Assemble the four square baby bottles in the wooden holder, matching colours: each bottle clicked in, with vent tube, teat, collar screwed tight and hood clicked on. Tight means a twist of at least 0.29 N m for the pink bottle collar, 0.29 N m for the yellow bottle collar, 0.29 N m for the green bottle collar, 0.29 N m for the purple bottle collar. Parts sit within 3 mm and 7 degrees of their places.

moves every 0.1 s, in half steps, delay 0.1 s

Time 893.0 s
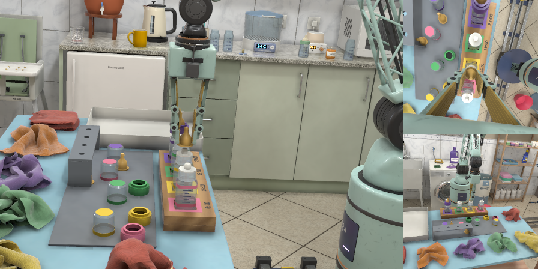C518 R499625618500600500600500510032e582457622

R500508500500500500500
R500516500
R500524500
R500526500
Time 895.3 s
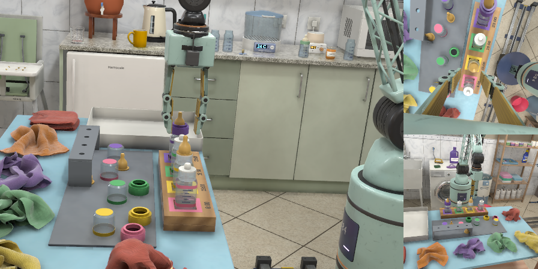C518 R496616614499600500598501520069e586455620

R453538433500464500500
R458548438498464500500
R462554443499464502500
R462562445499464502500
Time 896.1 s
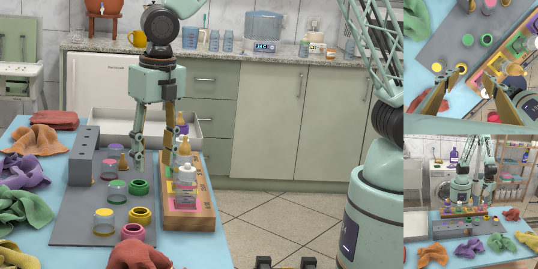C518 R479636589501600501574499568075e561469606

R477572466499468502500
R483568473497472503500
R488554486497482503500
R495536495
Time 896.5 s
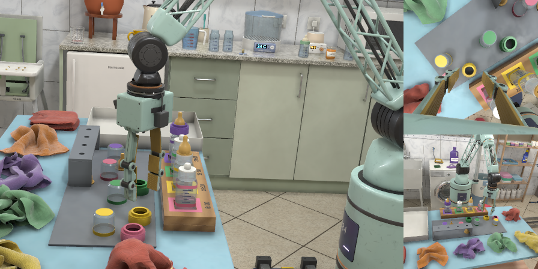C518 R474651581501600501555499584075e549478599

R501516498
hold
hold
hold
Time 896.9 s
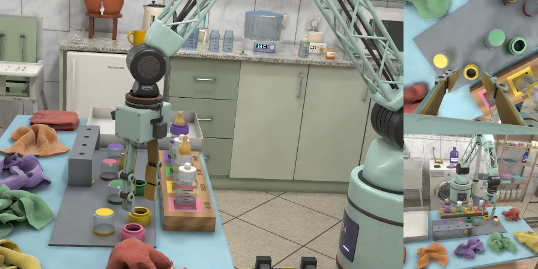C518 R473656580500600500553500585075e546480599

R502512501
R504522501
R504536501
R502542500
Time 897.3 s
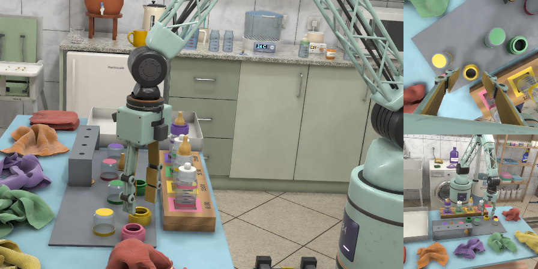C518 R474658580500600500553500585075e545481598

R500538500
R500526500
hold
R500504500
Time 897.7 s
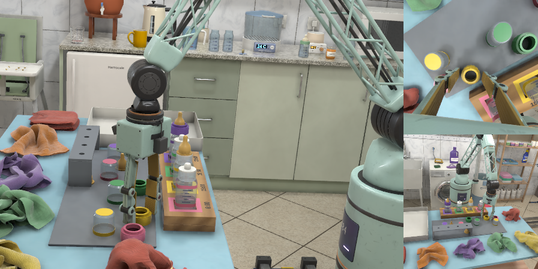C518 R474666580500600500553500585075e540485597

hold
R500500500500500500475
R500500500
hold
hold
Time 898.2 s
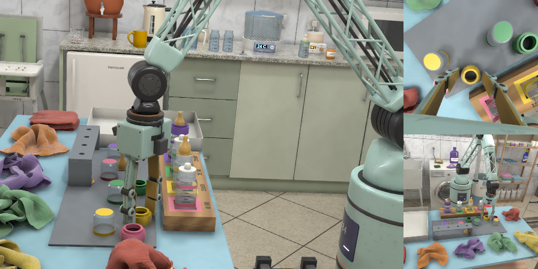C518 R474666580500600500553500585072e540485597

hold
hold
hold
hold
R500488500500500500490
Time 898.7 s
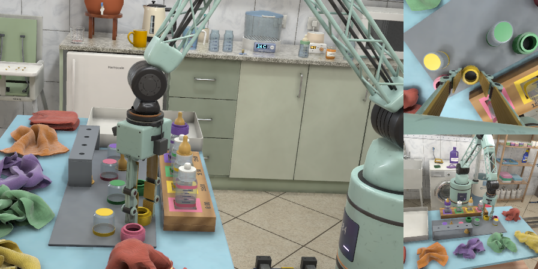C518 R474666580500600500553500585057e540486597

R500472502500498500500
R503450505500490500500
R507434511500480500500
R512426518500472500500
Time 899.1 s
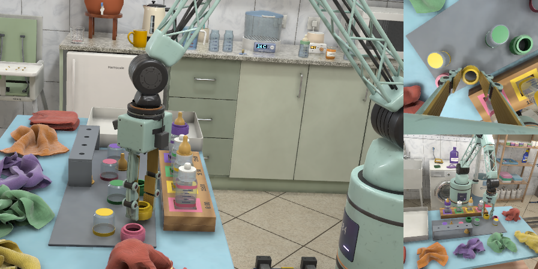C518 R474661581500600500550501587057e544482598

R515430521500466500500
R519434526501464498500
R520436530501464498500
R521436534501462498500
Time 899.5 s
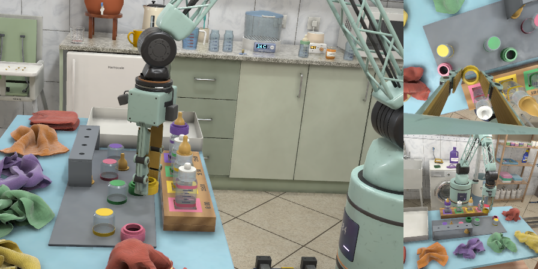C518 R477645585499600499527501596057e555472603

R523438538501462498500
R526442539501464498500
R526444541501464498500
R529446544501464498500
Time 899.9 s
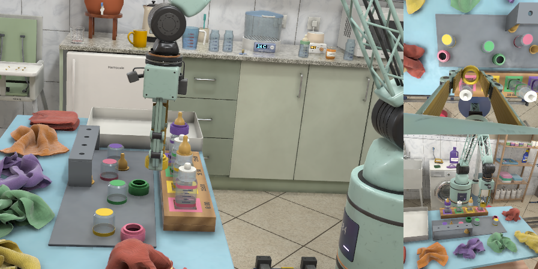C518 R483631593499600499499501600057e567465609

R530450546502464500500
R532452548504464499500
R533454550503464497500
R533462554503464497500
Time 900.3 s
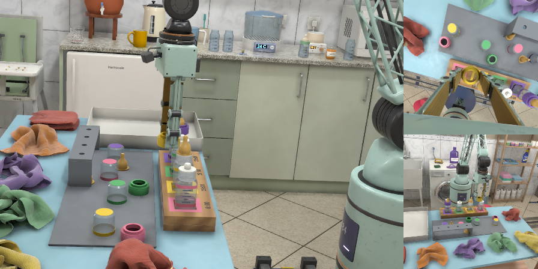C518 R489620603498600499471501596057e579458615

R534470556501466498500
R533486550501470498500
R528504541503476497500
R516520525503486497500
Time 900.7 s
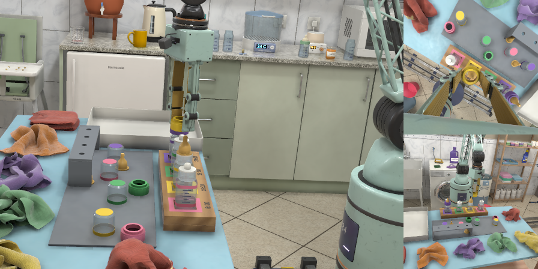C518 R497613615499600498447501585057e588454621

R507524511
R501518504502498500500
hold
hold
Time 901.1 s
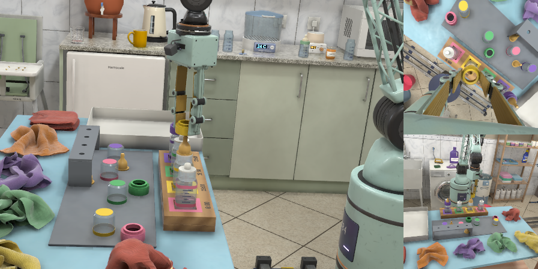C518 R499617618500600500442500581057e587454622

hold
R500510500
R500522500
R500540500
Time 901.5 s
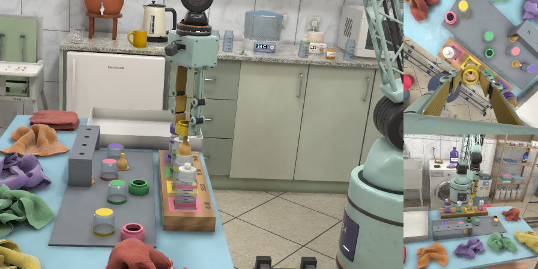C518 R499618618500600500441500581057e587454622

R500550500
R498552500
R500544500
R500532500
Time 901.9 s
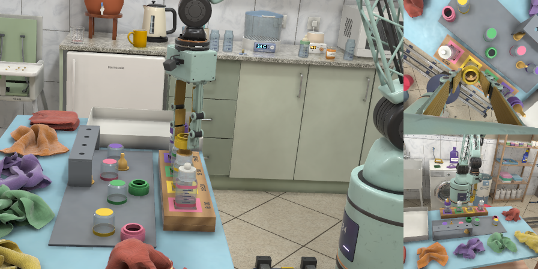C518 R499628618501600500442500581057e579457622

R500524500
R502516500
R502516500
R500510500
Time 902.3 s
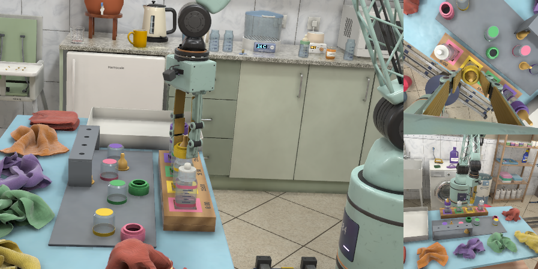C518 R499634618500600500442500581057e575459621

hold
hold
R500506500
R500508500500504500500
R500508500500524500500
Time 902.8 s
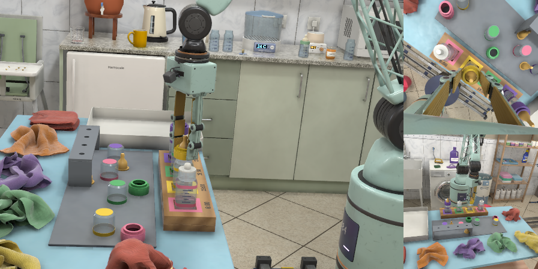C518 R499635618500600500442500581057e575460621

R500508500500548500500
R500508500500566500500
R500508500500578500500
R500506500500582500500
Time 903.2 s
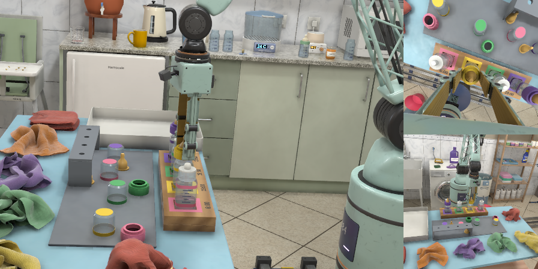C518 R499635618500600500477500597057e575460621

R500506500500580500500
R500506500500580500500
R498506500500582500500
R498506500500582500500
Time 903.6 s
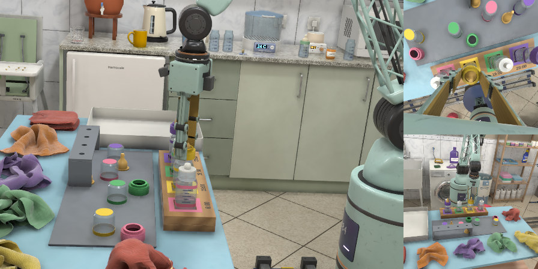C518 R499635618500600500537500593057e575460621

R500506500500582500500
R500506500500582500500
R500506500500580500500
R500506500500580500500
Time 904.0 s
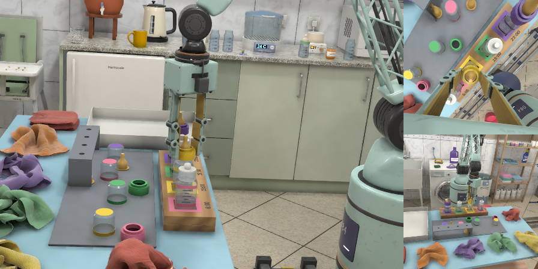C518 R499635618500600500584500554057e575460621

R500506502500582500500
R500504502500582500500
R500504502500582500500
R500504500500580500500
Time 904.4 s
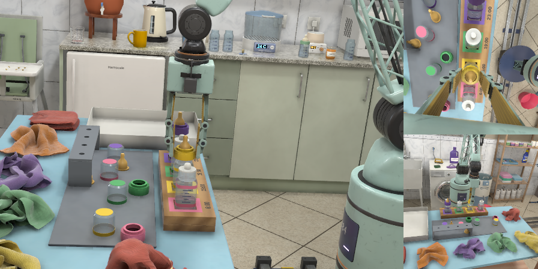C518 R499635618500600500600500496057e575460621

R500504500500580500500
R500504502500582500500
R500504502498582500500
R500504502500582500500
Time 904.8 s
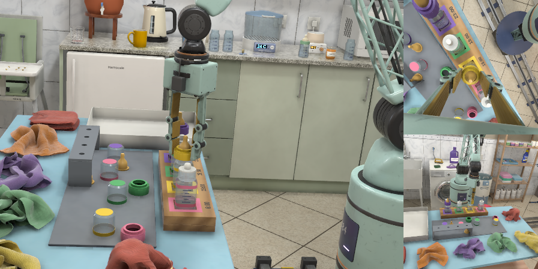C518 R499635618500600500579500439057e574460621

R500504500500580500500
R500504500500570500500
R500502502500558500500
R500502502500536500500
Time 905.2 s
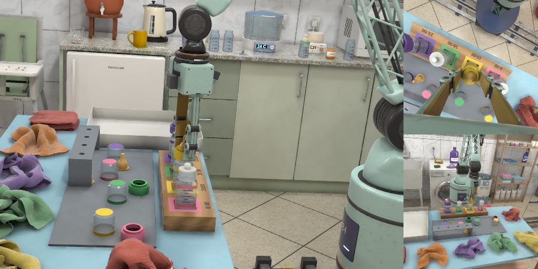C518 R499635618500600500535500406057e574460621

hold
hold
R500502500500500500511
hold
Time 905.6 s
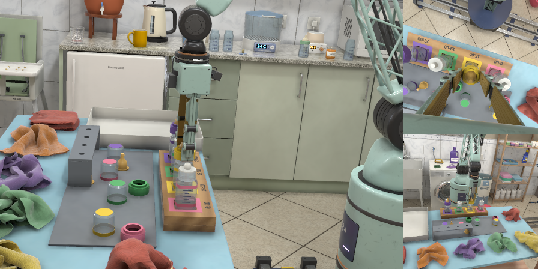C518 R499635618499600500525500403057e575460621

hold
hold
R500500500500496500500
R500500500500474500500
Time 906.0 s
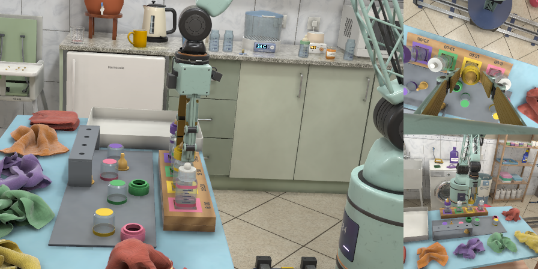C518 R499635618499600500525500403069e574460621

R500500500500450500500
R500500500500432500500
R500500500500424500500
R500500500502420500500
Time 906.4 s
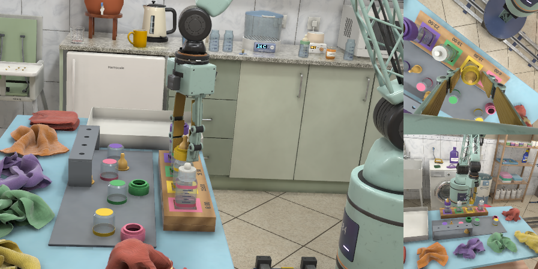C518 R499636618500600500562500421068e574460621

R500500500502420500500
R500500500500420500500
R500500500500420500500
R500500500500420500500
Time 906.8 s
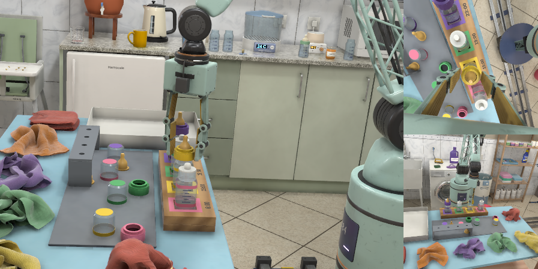C518 R499635618500600500596500471068e574460621

R500500500500422500500
R500500502500422500500
R500500500500420500500
R500500500500420500500
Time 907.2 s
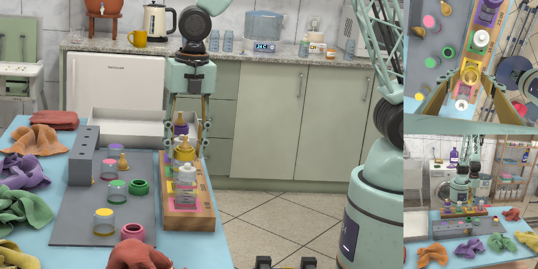C518 R499635618500600500595500531068e574460621

R500500500500422500500
R500500500500422500500
R500500500500420500500
R500500500500420500500
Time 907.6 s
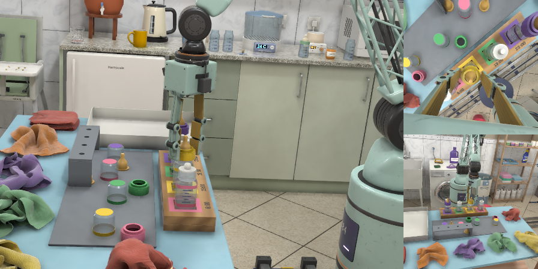C518 R499635618500600500560501580068e574460621

R500500500502420500500
R500500500502422500500
R500500500500422500500
R500500500500420500500
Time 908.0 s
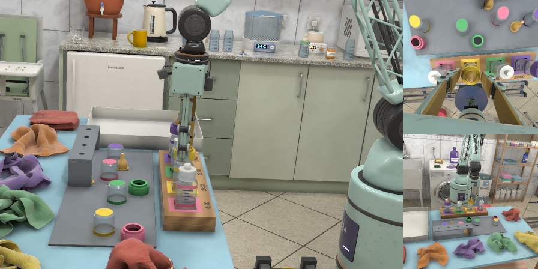C518 R499635618500600500503500600068e574460621

R500500500500420500500
R500500500500422500500
R500500500500422500500
R500500500500420500500
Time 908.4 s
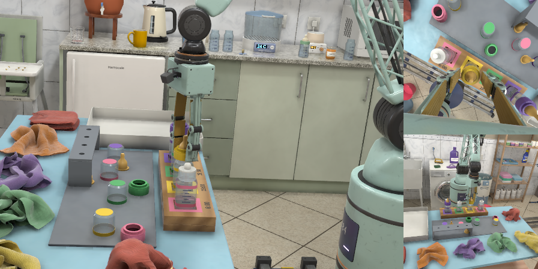C518 R499635618500600500445500584068e574460621

R500500500500420500500
R500500500500422500500
R500500500500422500500
R500500500500422500500
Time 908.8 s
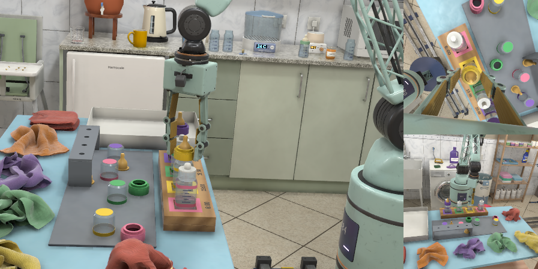C518 R499635618500600500407500537068e574460621

R500500500500428500500
R500500500500438500500
R500502500500464500500
hold
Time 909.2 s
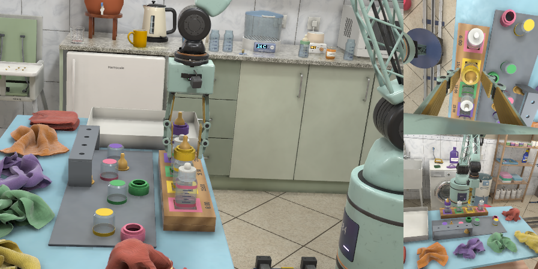C518 R499635618500600500401500488068e574460621

R500500500
R500498500500500500486
hold
hold
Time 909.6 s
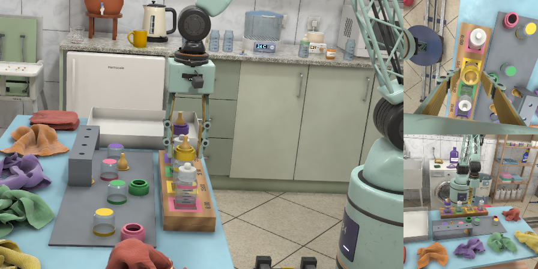C518 R499635618500600500401500486064e574460621

hold
hold
R500504500
R500506500500506500500
R500506500500526500500
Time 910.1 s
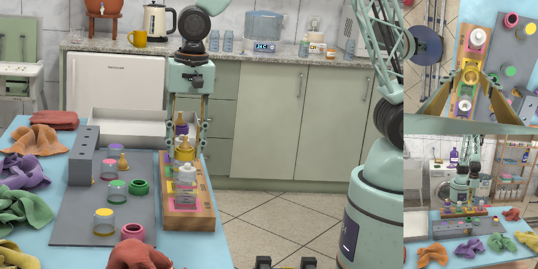C518 R499635618500600500401500486057e574460621

R500506500500548500500
R500506500500566500500
R500506500500576500500
R500506500500580500500
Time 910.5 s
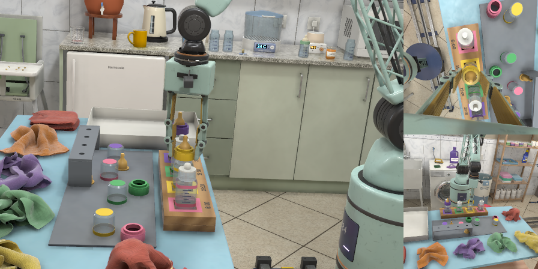C518 R499635618500600500403500525057e574460621

R500506500500580500500
R500506500500580500500
R500506500500580500500
R500506500500580500500
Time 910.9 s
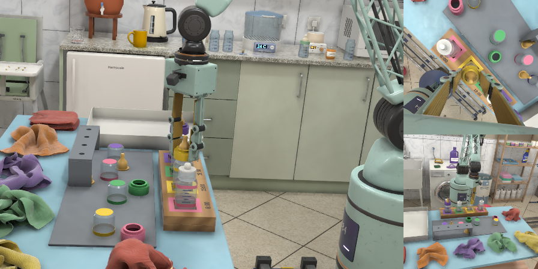C518 R499636618500600500435500576057e574460621

R500504500500580500500
R500504500500580500500
R500504500500582500500
R500504500500582500500
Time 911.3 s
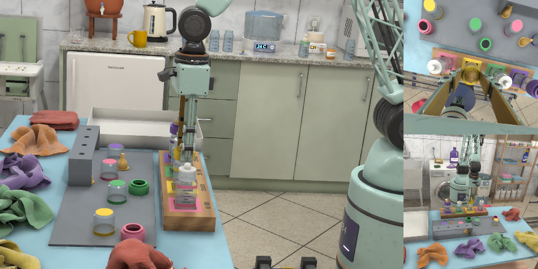C518 R499636618500600500489500599057e574460621

R500504500500580500500
R500504500500580500500
R500504500500580500500
R500504500500580500500
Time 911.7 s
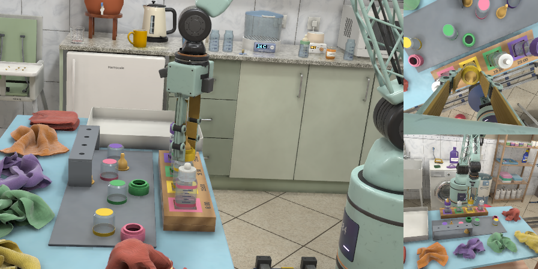C518 R499636618500600500548500588057e574460621

R500504500500580500500
R500502500500580500500
R500502500500580500500
R500502500500580500500
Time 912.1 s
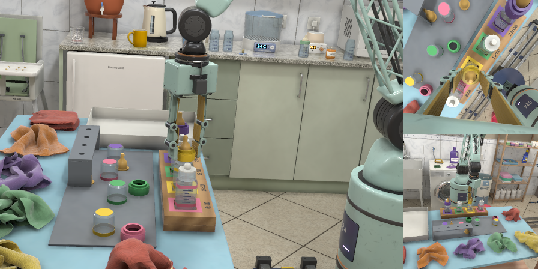C518 R499636618500600500590500545057e574460621

R500502500500580500500
R500502500500580500500
R500502502500578500500
R500502502500580500500
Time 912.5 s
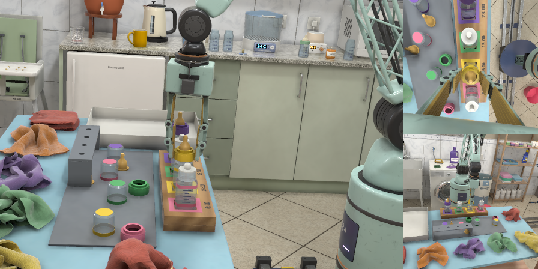C518 R499636618500600500599500485057e574460621

R500502500500580500500
R500502500500572500500
R500502500500556500500
R500500502500534500500
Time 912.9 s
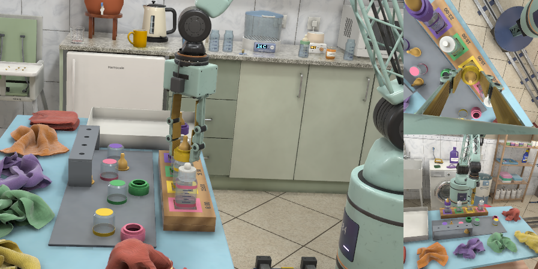C518 R499636618500600500575500434057e574460621

R500500502500514500500
hold
R500500500
hold
R500502500
hold
R500504500500514500500
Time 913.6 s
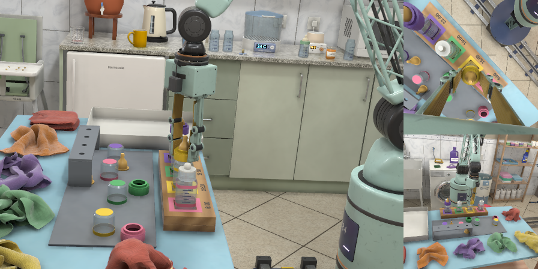C518 R499636618500600500568500427057e574460621

R500504500500536500500
R500504500500550500500
R500502500500552500500
R500502500500540500497
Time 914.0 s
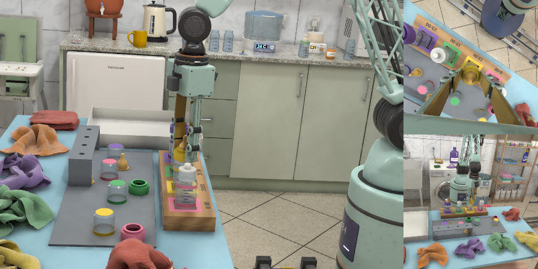C518 R499636618500600500547500412057e574460621

R500502500500520500500
hold
R500502500500504500495
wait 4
R500502500500502500510
hold
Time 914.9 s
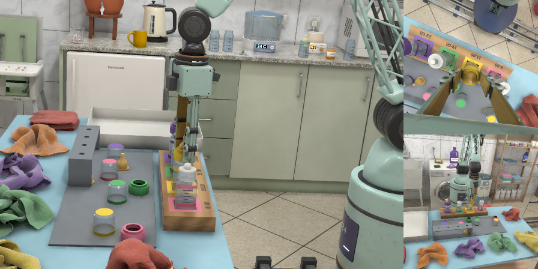C518 R499636618500600500535500406058e573460621

hold
hold
R500500500500488500500
R500500500500464500500
